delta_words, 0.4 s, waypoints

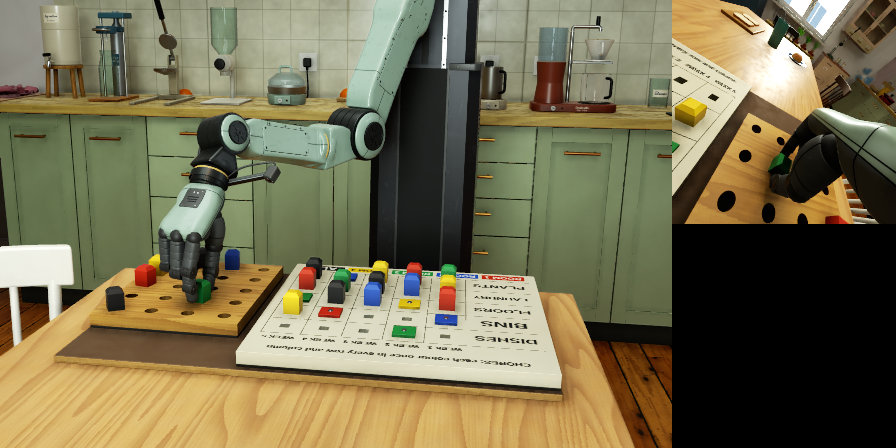R -217 406 1181, -1 100 -2, -36 -2 -93, 16, tips 19 31 149, 20 81 151, 8 52 89, -13 48 80. Camera 463, 0 25 97, 100 -1 0

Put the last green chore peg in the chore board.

R right 0 close 16t500506500i501491500m500500500r500500500
